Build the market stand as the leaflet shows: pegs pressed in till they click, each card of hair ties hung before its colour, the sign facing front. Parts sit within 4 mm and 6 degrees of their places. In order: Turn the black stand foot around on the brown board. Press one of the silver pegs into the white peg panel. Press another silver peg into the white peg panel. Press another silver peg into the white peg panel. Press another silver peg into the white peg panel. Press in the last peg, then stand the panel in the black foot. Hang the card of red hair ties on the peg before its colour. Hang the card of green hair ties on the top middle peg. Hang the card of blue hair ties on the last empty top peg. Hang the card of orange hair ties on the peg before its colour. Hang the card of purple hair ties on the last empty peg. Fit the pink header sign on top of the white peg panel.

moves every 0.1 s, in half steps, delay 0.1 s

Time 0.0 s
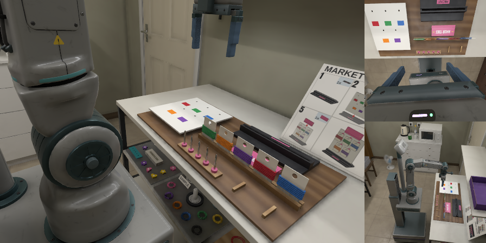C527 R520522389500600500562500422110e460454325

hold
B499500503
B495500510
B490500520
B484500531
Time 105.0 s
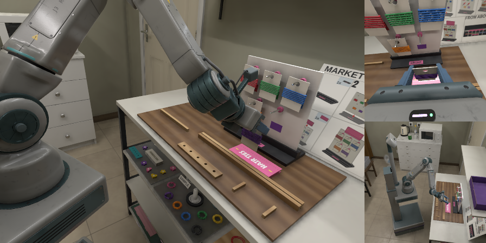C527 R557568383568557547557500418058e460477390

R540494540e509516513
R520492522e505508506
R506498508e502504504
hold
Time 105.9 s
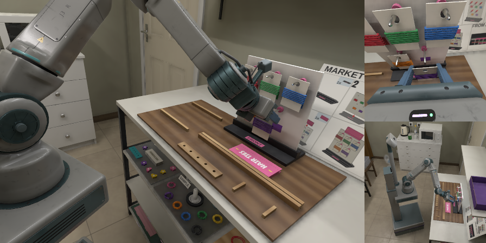C527 R567566393568556548558500418058e462481393

R534498523
R533500522
R530500521
R520502513
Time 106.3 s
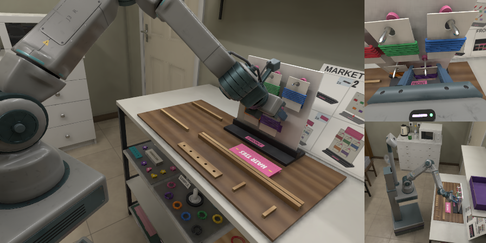C527 R575566398568555549558500419058e466485394

R507502505499502498508
R502502504
R501500502500500500500
R500500500
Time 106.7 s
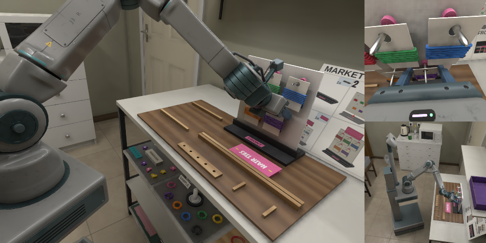C527 R577567400569554548558500418066e467486395

hold
hold
hold
R476498483e489492501
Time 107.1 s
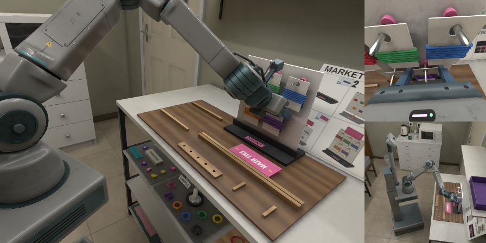C527 R577567400568555549558500419066e467486395

R452498466e477478494
R438496455500498500500e472470485
R439498454498496501500e477470480
R449500460491486504500e490476476
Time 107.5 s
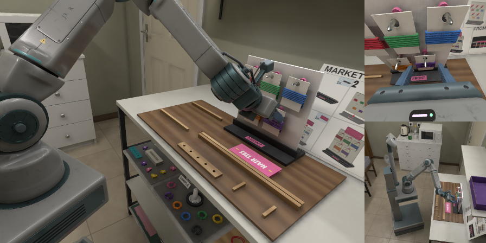C527 R567566393568555549559500419066e463482393

R460504469487474509497e503484474
R467506469483468511500
R470506470481468512500
R469504473481468512500
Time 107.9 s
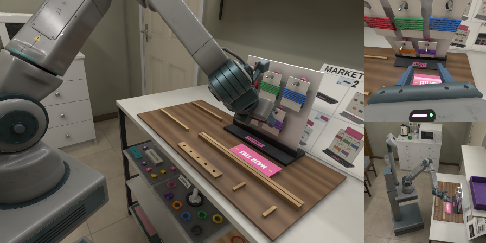C527 R558567386555564554573496432063e462478388

R471504472481468512497
R476506474482466509500
R481508476481468507497
R493510481479468506500
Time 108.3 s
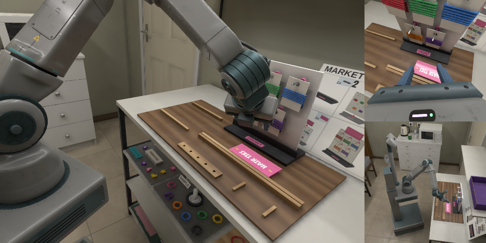C527 R553568380536575556587494452057e465478385

R502510486477468503497e521522512
R507512488479468502500e522526514
R507512488479470502497e523524511
R508510485479470502500
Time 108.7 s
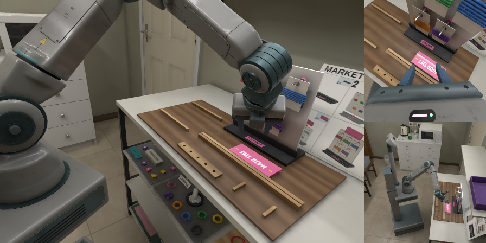C527 R553570377521584550596490475051e470482386

R509510487478470500497
R509512487476468501500
R509510487476468501497
R511510486479470502500
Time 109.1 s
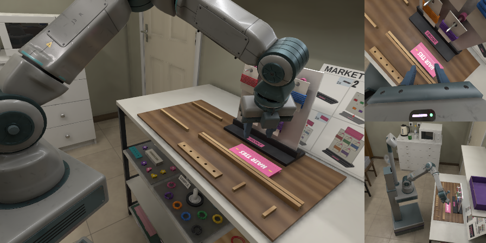C527 R555573373510592538599489500045e474487388

R511510486479470502497
R513516485478470500500
R516520488478470500497
R523530488477468498500
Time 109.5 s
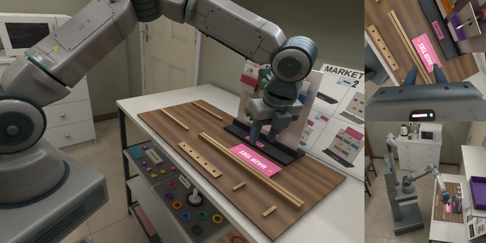C527 R557576370502597524597492524039e478492390

R531542491479468497497
R535550494480470496500
R537554493480470496497
R535552494483476497500
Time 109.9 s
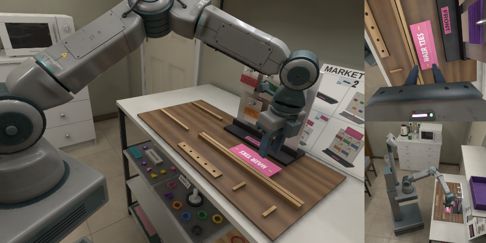C527 R564585368499600508588497547033e483501392

R528548497487482497497
R514528497492490497500
R504508498497496499497
hold
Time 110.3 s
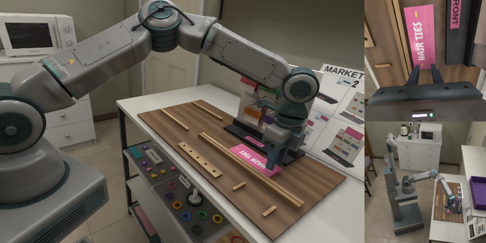C527 R568593368500600500582500557027e488509394

R502500499500502500497
hold
R500500500500500500497
hold
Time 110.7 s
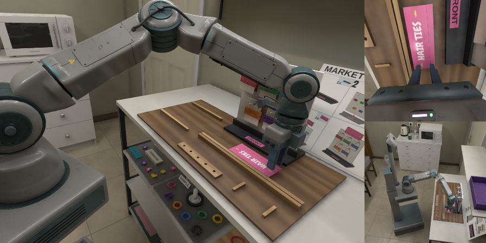C527 R569593367500600500583500556021e488509394

hold
R498502501
R497506499
R497508499
R497508499500502500500
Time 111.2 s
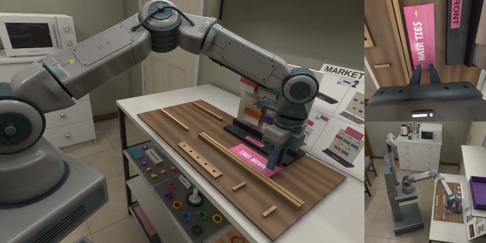C527 R568594367500600500582500557021e488509394

R498510501
R498510501
R498508501
R498508501
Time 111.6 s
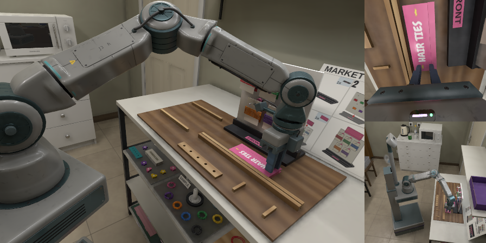C527 R568596367500600500583500556021e488510394

R498508501
R500508500
R500500500
hold
hold
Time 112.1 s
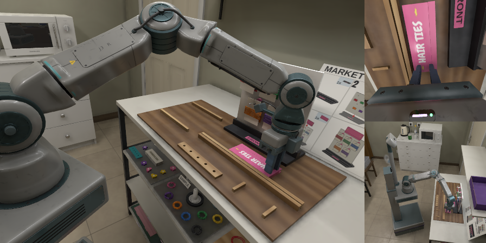C527 R568596367500600500583500556021e488510395

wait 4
R500502500
R502502499
R507504496
R513504496
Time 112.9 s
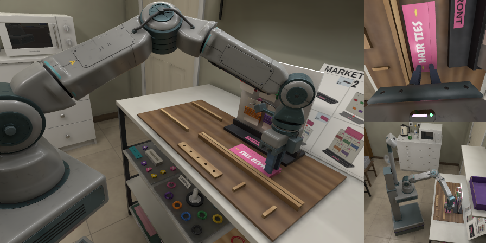C527 R568596367500600500583500556021e489511394

R516504496
R515504499
R515502499
R516504496
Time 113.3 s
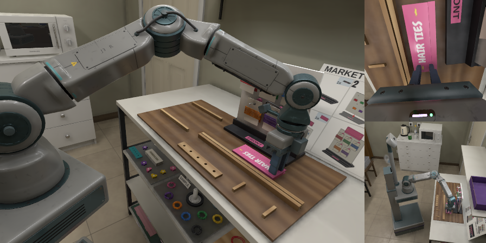C527 R571597367500600500583500556021e490512393

R516504496
R514504497
R509504500
hold
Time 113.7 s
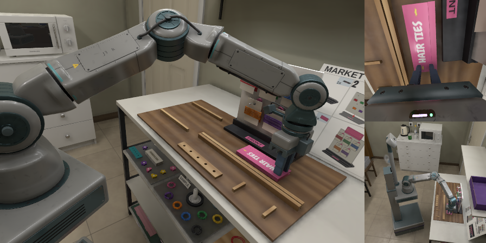C527 R574597366500600500583500556021e493514391

hold
R501500502
R500496500
R503492496499498498500
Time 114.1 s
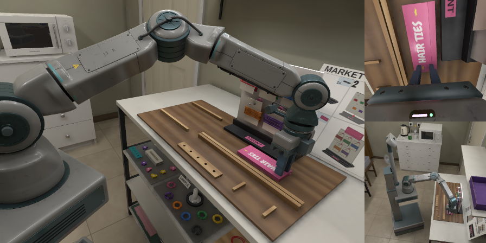C527 R574596366500600500583500556021e493514390

R504492494499498498540
R503496496500500500540
R502498499500500500540
R500500500500500500517
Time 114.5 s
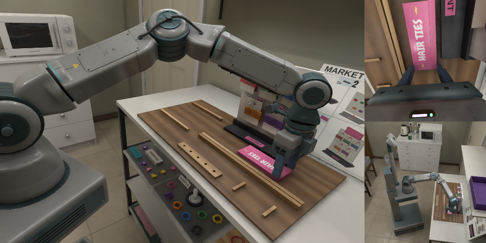C527 R575595365500600500583500556069e493514390

hold
R500500500
hold
R500508500
R500516500
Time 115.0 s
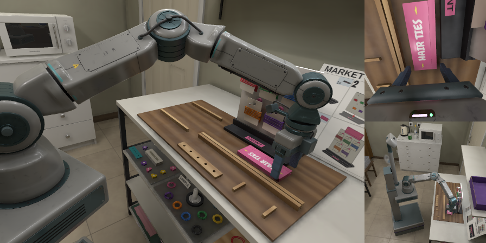C527 R575595365500600500583500556076e493514390

R500520500
R500518500
R500512500
hold
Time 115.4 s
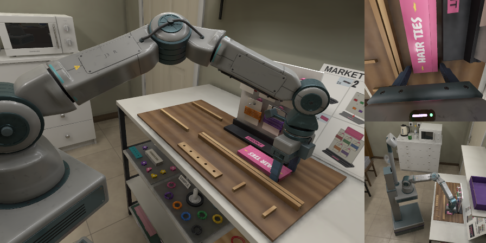C527 R575599365500600500583500556076e494516390

R500500500500500500493
hold
R500500500502500499493
hold
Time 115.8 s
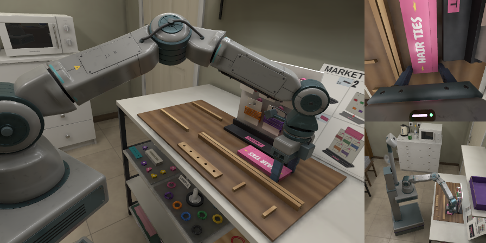C527 R575599365500600500583500556063e494516390

R500500500500500500493
hold
hold
hold
R498472501
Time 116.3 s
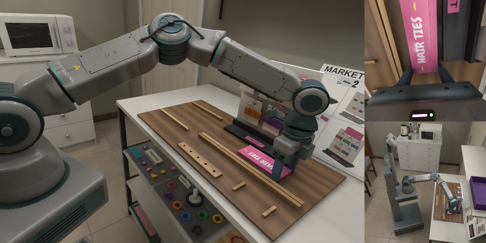C527 R575599365500600500583500556062e494516390

R495446503504502498500
R479436503512510492500
R467442505519520488500
R461446506525524488500
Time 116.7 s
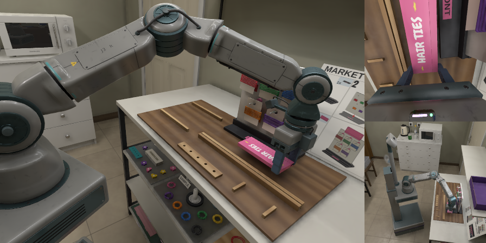C527 R573591365503600504584496554062e490509390

R459452507525524488500
R458454505525524488500
R457452508525524488500
R459452507527524487500
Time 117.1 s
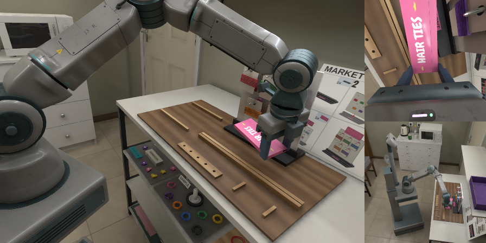C527 R565580367515597520591478535062e480493389

R462454508526524489500
R463456511527524491500
R466458517527524491500
R469460520526524494500
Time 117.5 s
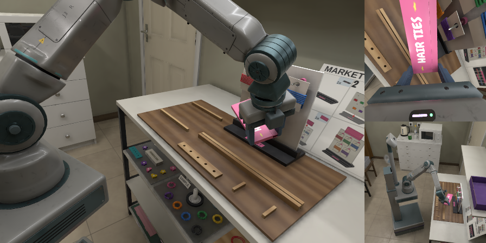C527 R556570369529589534593465513062e468480385

R474462524528524497500
R477466529529524499500
R479468530530524501500
R480470532530524503500
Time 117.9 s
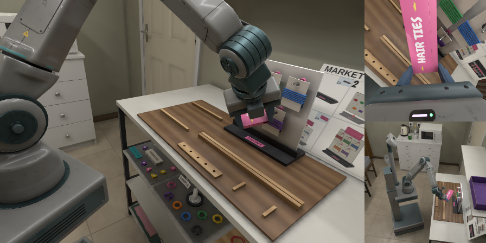C527 R551562374539580545592462488062e458471380

R483470533529524504500
R483470533529524504500
R483470533530524501500
R485472532530522503500
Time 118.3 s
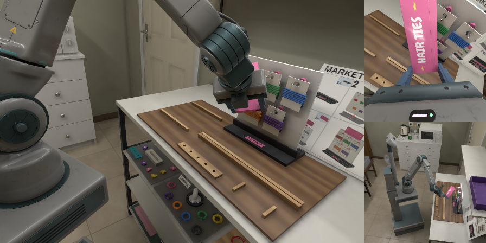C527 R547555381547570553588468464062e450466376

R485472532529522506500e467484483
R487472533529522506500
R488472535530520507500
R490472534531520509500
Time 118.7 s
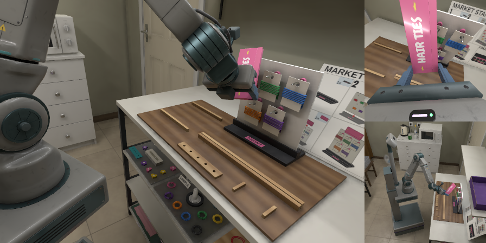C527 R544549389555559559580481443062e442462371

R492472533531518509500
R494472534531516509500
R496474533532516511500
R497474535533516513500
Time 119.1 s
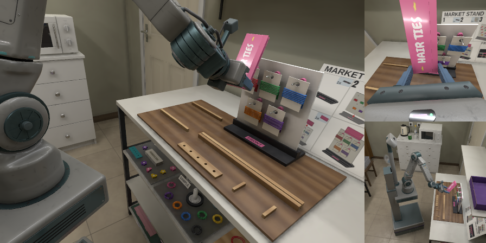C527 R542543396560548563572501431062e438459367

R496472533533514513500
R496472533533514513500
R497472535533514513500
R497474535532514511500
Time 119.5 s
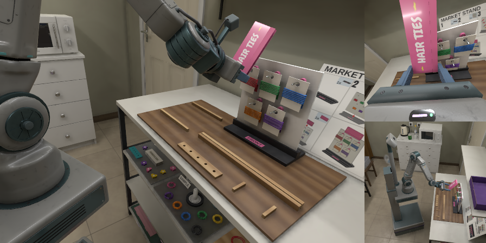C527 R542537403564538567562525426062e436458365

R498474532532514511500
R498474532533516513500
R499474534531514514500
R501476533531514514500
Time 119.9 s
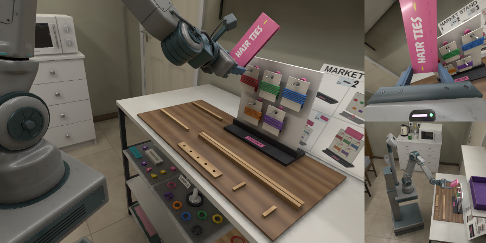C527 R541532411569527567551548429062e434458364

R503478534533514513500
R506480535533512513500e498504523
R510480538533512513500e500506527
R511482537532512515500e502506526
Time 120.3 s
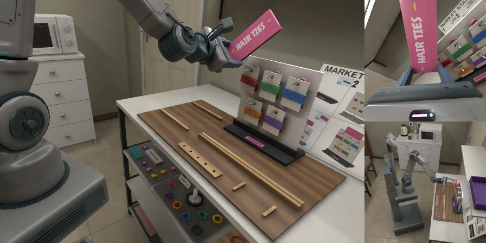C527 R542527418573518566538569438062e433458367

R514484538532510515500
R516484537534510514500
R517486539534510514500
R517486539534508514500
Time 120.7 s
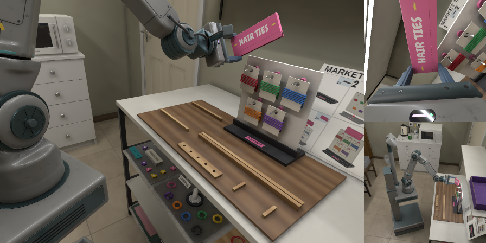C527 R545523426577511563525586455062e434460373

R519486538531508514500
R524490539531508514500
R528496539531508514500
R531502531528506511500
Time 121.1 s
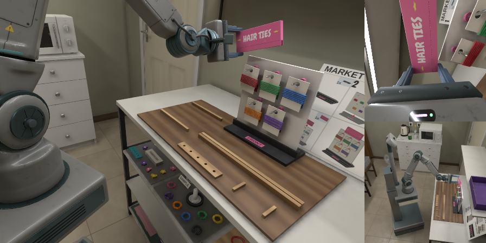C527 R549521434580504560513596476062e437463379

R529504523521502507500
R520504513513500503500
R510502506
R504500503
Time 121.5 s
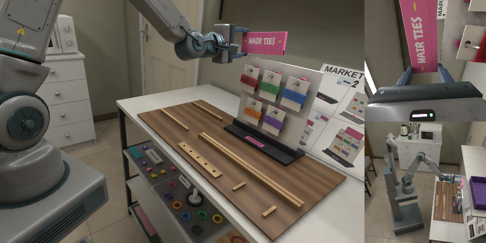C527 R555522440581499558507599492062e441467385

hold
hold
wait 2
R500502500
R501506497498502501500
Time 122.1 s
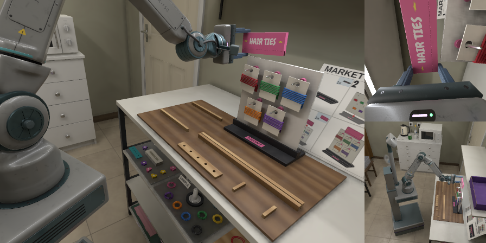C527 R556522440581499558507599492062e442467386

R502510495499502503500
R500510496
R501510497
R500510500
